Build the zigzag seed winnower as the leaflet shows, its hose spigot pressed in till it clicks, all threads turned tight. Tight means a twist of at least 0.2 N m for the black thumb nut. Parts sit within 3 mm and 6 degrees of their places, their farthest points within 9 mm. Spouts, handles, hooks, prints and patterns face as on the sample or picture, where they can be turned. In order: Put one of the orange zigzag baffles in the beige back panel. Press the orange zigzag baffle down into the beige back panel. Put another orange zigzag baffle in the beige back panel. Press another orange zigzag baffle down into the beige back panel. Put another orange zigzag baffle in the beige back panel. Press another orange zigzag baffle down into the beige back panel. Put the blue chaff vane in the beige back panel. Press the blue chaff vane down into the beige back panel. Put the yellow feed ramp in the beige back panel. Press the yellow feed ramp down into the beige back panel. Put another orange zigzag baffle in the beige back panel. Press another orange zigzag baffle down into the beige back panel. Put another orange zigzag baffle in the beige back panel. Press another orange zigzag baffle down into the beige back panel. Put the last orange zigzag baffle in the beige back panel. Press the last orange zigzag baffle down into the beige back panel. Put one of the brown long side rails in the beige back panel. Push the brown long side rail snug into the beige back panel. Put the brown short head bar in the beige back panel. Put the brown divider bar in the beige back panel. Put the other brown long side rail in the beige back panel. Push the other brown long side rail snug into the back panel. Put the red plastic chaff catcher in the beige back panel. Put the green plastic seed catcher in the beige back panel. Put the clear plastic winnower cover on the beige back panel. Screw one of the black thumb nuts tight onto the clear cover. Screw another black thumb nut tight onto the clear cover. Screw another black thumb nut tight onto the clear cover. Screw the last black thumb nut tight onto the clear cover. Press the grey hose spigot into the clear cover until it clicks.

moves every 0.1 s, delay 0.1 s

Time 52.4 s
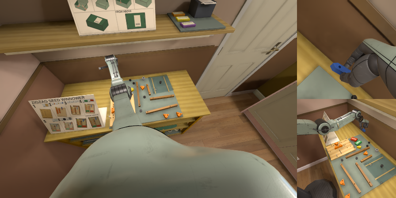C556 R416666437500600500467500595003t520542649i521574650m509554576r487552568e461603330 E480557

hold
R500500500
hold
hold
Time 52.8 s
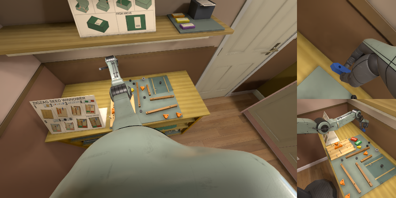C556 R416667437501600500467500595003t520542649i521574650m509554576r487552568e461603330 E480557

R503499495500496500500
R506499490500492500500
R511501482500487500500
R514500477500483500500
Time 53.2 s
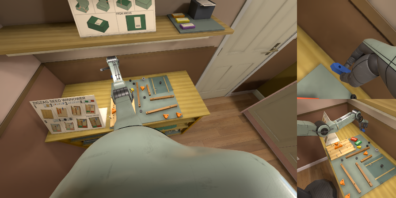C556 R418666433501600501457500590003t520542649i521574650m509554576r487552568e464612326 E480557

R517500470499479501500
R520499464499474501500
R523501459499470500500
R523500459499470500500
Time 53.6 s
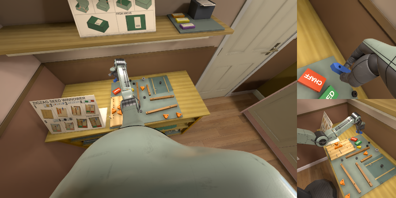C556 R426666418500600501426499568003t520542649i521574650m509554576r487552568e474626319 E480557

R523500459499470500500
R523501459498469500500
R523504459498469500500
R523510459498470500500
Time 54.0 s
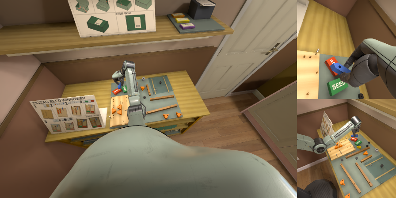C556 R436667399500600502404499528003t520542649i521574650m509554576r487552568e481632313 E480557

R522519460498471500500
R520528464498473500500
R516529471498479499500
R511522481498486499500
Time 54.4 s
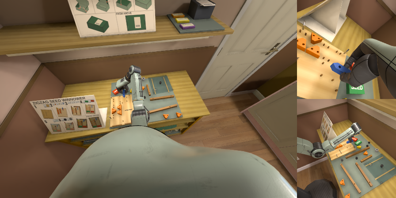C556 R445677384499600501401499489003t520542649i521574650m509554576r487552568e485637308 E480557

R506513490498492500500
R502505496499497500500
hold
hold
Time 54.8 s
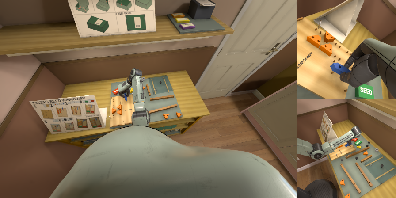C556 R446681381499600500402499482003t520542649i521574650m509554576r487552568e486638308 E480557

R501502501499503499500
R502505501499505499500
R501508500
R500511500500501500500
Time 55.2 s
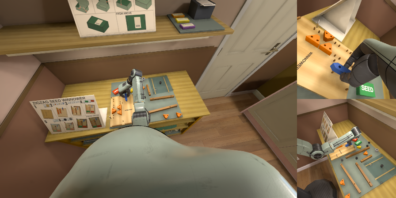C556 R447683381500600499401500487003t520542649i521574650m509554576r487552568e486638307 E480557

R500511500
R500509500
R500508500
R500508499
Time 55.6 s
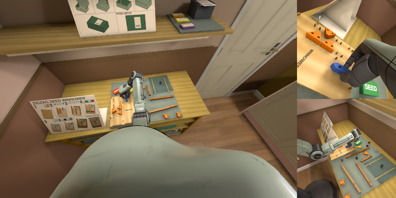C556 R447687381500600499401500487003t520542649i521574650m509554576r487552568e486639306 E480557

R500506500
R500504500t503512496
R500502500
hold
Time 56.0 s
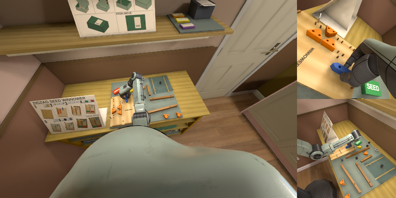C556 R447689381500600499401500487003t520542648i521574650m509554576r487552568e486639306 E480557

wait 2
Rt501506498i501494498
R500498500t500500501i500499500
R500493500t500499500i500501500
R501486500500500499500
R505480501501500496500t500500499i500501499
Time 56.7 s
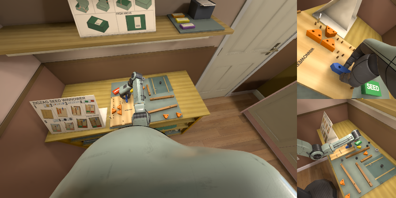C556 R447687381500600499401500487005t520540649i521575650m509554576r487552568e486639306 E480557

R509478501501500493500t500499500i500501500
R510486501501500493500t500493500i499505500m500499505r500498504
R509497501501500493500t500492500i499505500m500499507r500497507
R505506500i499503500m499500507r500497508
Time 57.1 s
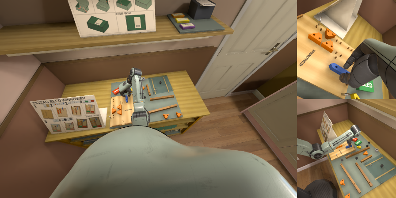C556 R451680382509600501401509487009t520537648i521578650m509553578r487551570e485638307 E480557

R501511500m499500503r500499507
R500514500m500500503r500499505
R500514500r500500503
R500514500m500500503
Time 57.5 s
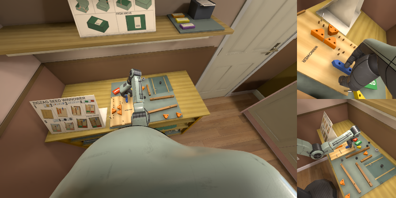C556 R451684382512599501401512487014t520533648i520579650m508553584r487548578e485638307 E480557

R502518500m500500503r500500501
R503519500i500504501
R503517500i499505502m500500503
R504508500i499506503
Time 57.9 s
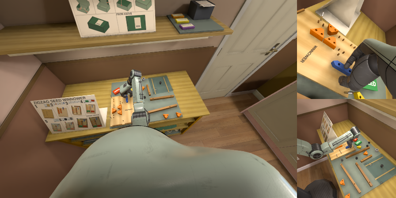C556 R451685383510600502401510487013t520532648i521576648m508552587r487548580e485639308 E480557

R504499500i499507503
R502498500i499507502
Ri499505501
hold
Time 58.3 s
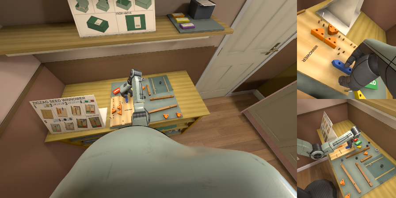C556 R452684382511599501401511487015t520532648i520581651m508552589r487548580e485638307 E480557

R500500499
R500499500t500498500i499503500
R500495500t500495500i499506500
R500489501t500492500i499508499
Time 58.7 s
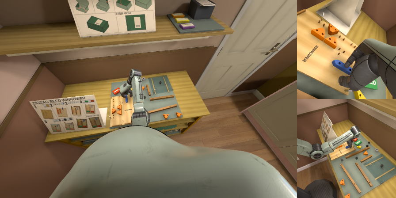C556 R452683382512599501402512487018t520532648i520584651m508553589r487548580e485638307 E480557

R501485503500503500500t500491500i500506499
R502484507500506501500i500502499
R503489516500512502500
R504496524500519502500
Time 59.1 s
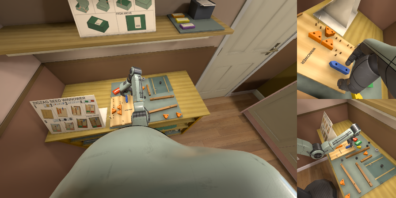C556 R452677384511599500401511494030t520523648i519590650m508553589r487548580e486637309 E480557

R506499531500525503500
R508500535501528504500
R508500535502529504500
R507500535503528504500
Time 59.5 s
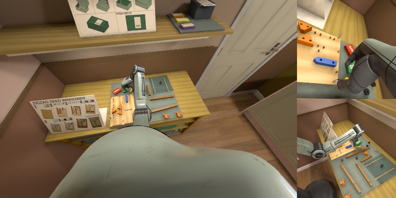C556 R455677398506600497405506532030t520522648i519590650m508553589r487548580e489635311 E480557

R507501532503526503500
R506504526503522502500
R503512517503515502500
R502519510502509501500
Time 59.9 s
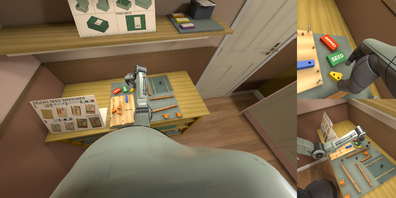C556 R457678411500600498422501563030t520522648i519590650m508553589r487548580e489635312 E480557

R501519504
R500515501
hold
R500502500
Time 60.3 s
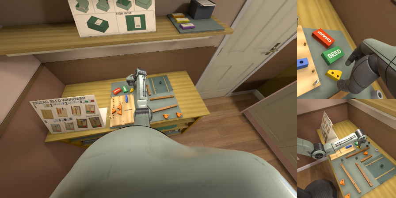C556 R458685412500600499426500567030t520522648i519590650m508553589r487548580e489635311 E480557

hold
hold
R500507499t500502500i500499500
R500514499t500506500i500495500
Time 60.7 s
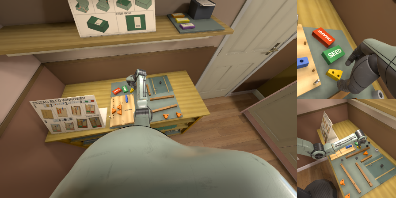C556 R458687412500600500426500567030t520522648i519590650m508553589r487548580e489636311 E480557

R500517499
R500515500i500495500
R500510500t500503500i501495500
R500505500t500503500
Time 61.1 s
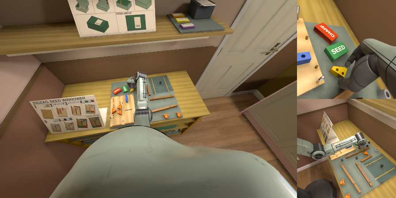C556 R458693412500600500426500567021t520528648i520584650m508552589r487548580e489636310 E480557

Ri501496500
R500501499t500503500i500496500
Rt500503500i500496500
Rt500503500i500496500
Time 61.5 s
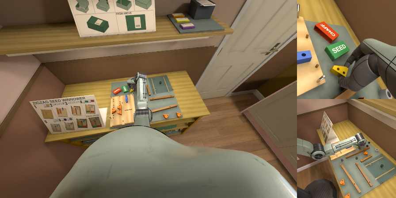C556 R458693412500600500426500567016t520531648i520579650m508552589r487548580e489636310 E480557

Rt499503500i500496500
Rt500499500i499500500
Rt500504499i500496499r500500499
Rt501509498i501491497m500500496r500500497
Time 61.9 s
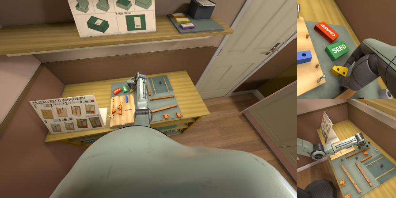C556 R458693412500600500426500567014t520532648i520578650m508552589r487548580e489636310 E480557

Rt501512497i502488496r500500496
Ri502489497m500500496
Rt501512497m500500496r500500497
Rm500500496r500500497
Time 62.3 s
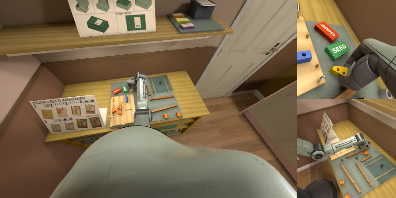C556 R458693412500600500426500567012t520533648i521576649m508553584r487548575e489636310 E480557

Rm500500496r500500497
R500499500i501489497m500500496r500501497
R500494500m500500496r500501497
R500486500
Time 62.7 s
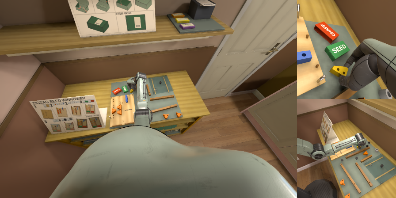C556 R458692412500600500426500567012t520534648i521577649m508553579r487549571e489636310 E480557

R500474500m500501497r500501497
R500465500500501500500
R501465499500502500500
R503471496500503500500r500502499
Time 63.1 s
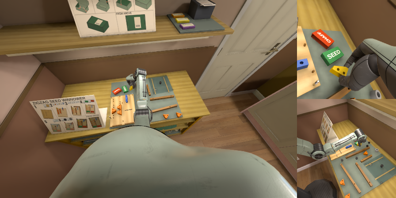C556 R458679412500600500427500568012t520534648i521577649m508554576r487550568e489636310 E480557

R508482490500509500500
R514493484499517500500
R520499476499524500500
R525500472500529500500
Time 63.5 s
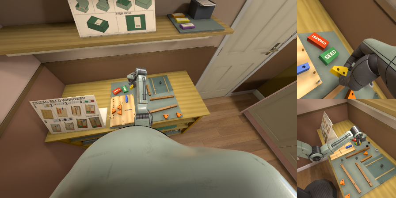C556 R464674405500600500445500584012t520534648i521577649m508554576r487552568e490643301 E480557

R526501469500531500500
R526501469500531500500
R527501470499531499500
R527501470499531499500
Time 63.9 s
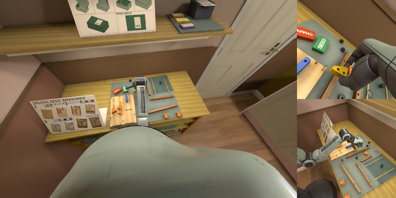C556 R475674392499600501489499599012t520534648i521577649m508554576r487552568e490652284 E480557

R526501470499531499500
R526501469499532499500
R527500469499532499500
R526502470499531499500
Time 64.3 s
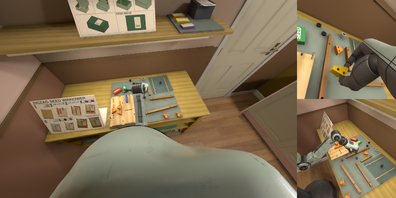C556 R487674378499600501537499593012t520534648i521577649m508554576r487552568e490656272 E480557

R523510474499527500500
R519518479499522499500
R513528486499515499500
R506534492499508499500
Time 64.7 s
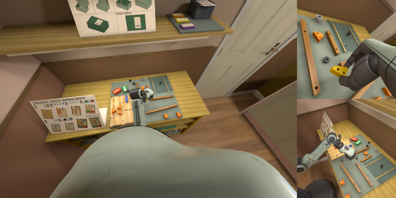C556 R495681369499600501565500576012t520534648i521577649m508554576r487552568e491658264 E480557

R502529497
R500519500
R500508500
R500502500
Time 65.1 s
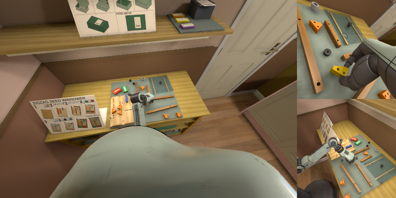C556 R496690368500600500567500574012t520534648i521577649m508554576r487552568e491659261 E480557

R500500500
hold
hold
R500503500500500501500
R500507500501500502500
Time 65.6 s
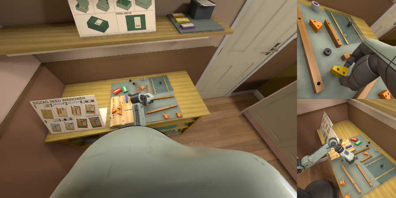C556 R496691368500600500567500574012t520534648i521577649m508554576r487552568e491659261 E480557

R500507500
R500505500500501501500
hold
R500501500500500500500
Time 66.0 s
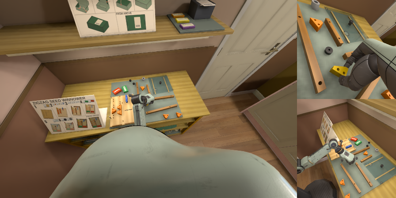C556 R496693368498600501568501574012t520534648i521577649m508554576r487552568e491659260 E480557

hold
hold
Rt502509498i501492498
Rt500503499i500497499
R500500500499500501500t500499500i500501500
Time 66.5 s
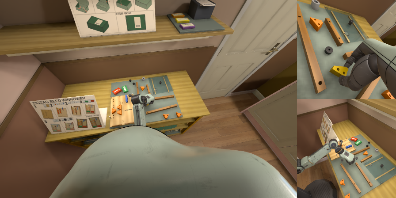C556 R496693368498600501568501574013t520534648i521577650m508554576r487552568e491659260 E480557

hold
R500499500500500500500t500499500i500501500
Rt500499500
R500500500t500497500i500503500
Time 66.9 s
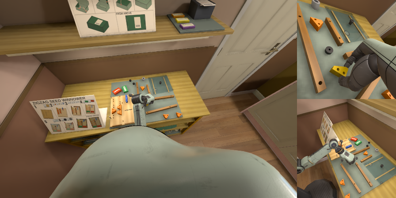C556 R496693368497600500567502574015t520532648i520579650m508554576r487552568e491659260 E480557

R500499500t500498500i500501500
R500494500t500495500i499505500m500499502r500499502
R500488500500499500500t500492500i499509500m500499507r500498506
R500483500500496500500t500489500i499512500m500498509r500497508
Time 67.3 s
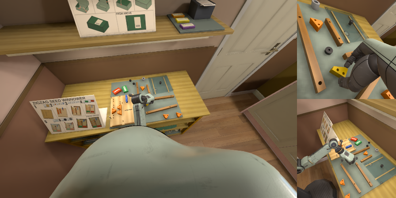C556 R496691368497600500567501574021t519528648i520582650m508553577r487551569e491659261 E480557

R500482500501492501500t500488500i500512500m500499509r500498508
R499489500502485503500i500509500m499500507r500499506
R499496501503479504500
R499499501503474505500
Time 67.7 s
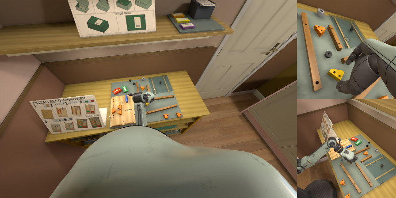C556 R495686368495600502553502585039t519515648i520596650m508552588r487549578e493659258 E480557

R498500501503471506500
R498501501502470506500
R499500502502471506500m500500501
R499500502501471507500
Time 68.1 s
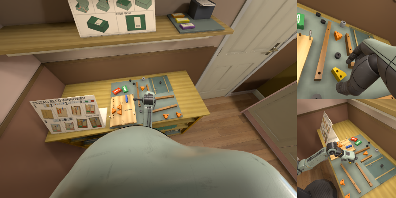C556 R494686369486599501512501599041t519515648i519597650m508552589r487549579e495659258 E480557

R498501502500470507500
R498500503499470507500
R498500503498470507500
R498500503497470506500
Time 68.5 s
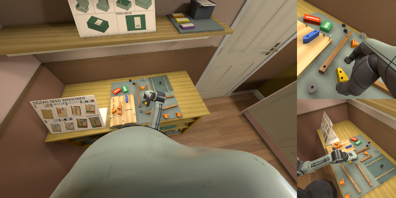C556 R493686369477597492467500595041t520514648i519597650m507552590r487549579e500657270 E480557

R498500504497471506500
R498500503497475505500
R498500502497480503500
R498500501498488502500
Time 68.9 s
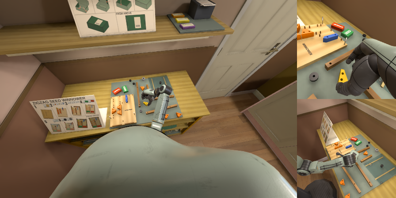C556 R492686370476595479432499574041t519514648i519597650m507552590r487549579e505651284 E480557

R499499500498494501500
hold
R500500500
R500501500500500500500
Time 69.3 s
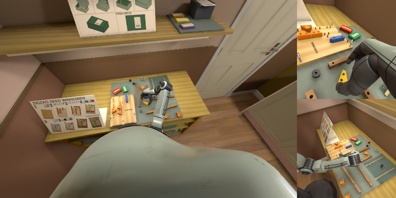C556 R492685370477594474426500567041t519514648i519597650m507552590r487549579e506650287 E480557

hold
R500502500t500503500i500498500
R500508500t500505500i500495500
R499515500
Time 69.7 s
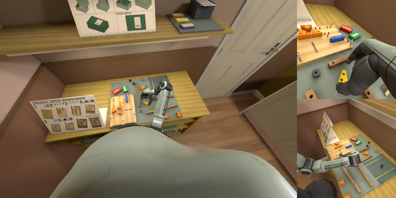C556 R492686370477594475426500567040t519516648i519596650m507552590r487549579e506650287 E480557

R499516500t500505500i500495500
R500514500i500495500
R500510499t500503500
R500506499t500503500i500495500
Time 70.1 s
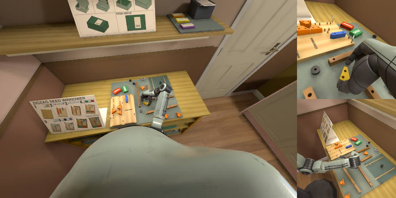C556 R491693370477594474426500567031t519521648i520590650m508552590r487549579e506650286 E480557

R500502500i500496500
Rt500503500i500496500
Rt500503500i500496500
Rt500503500i500496500
Rt500499500i500499500
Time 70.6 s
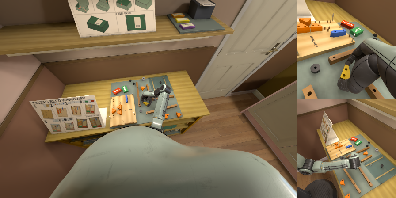C556 R491694370477594474426500567025t519524648i520585650m508552590r487549579e506650286 E480557

Rt500503500i500496499m500500499
R500498500t501508499i501492498m500500496r500500497
R500493500t501513498i501488498
R498485500m500500496r500500496
R491473501500502500500t501513498i501489498m500500496r500500497
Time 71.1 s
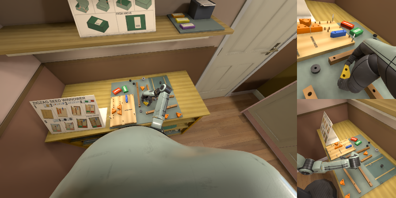C556 R491692370477594475426500567023t519525648i520584650m508552586r487549577e506650286 E480557

R481465502500505500500i502488498m500500496r500500497
R465470503500509500500m500500496r500500497
R452480505500512500500m500500496r500501497
R443490506500514500500
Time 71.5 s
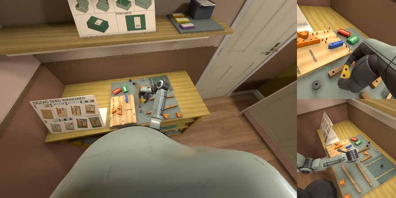C556 R480679371475594477433500575023t519526648i520584650m508552581r487549573e500652284 E480557

R440497506500515501500i501488497m500500496r500501497
R439500506500516501500
R439500506501516501500m500501498r500501497
R438500506501516500500
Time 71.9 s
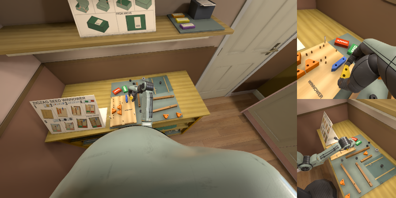C556 R453677375470594483452501588023t519526648i520584650m508552577r487550569e491654279 E480557

R438501506501516500500
R440500507501515501500
R444501506501514501500
R456502505501512500500
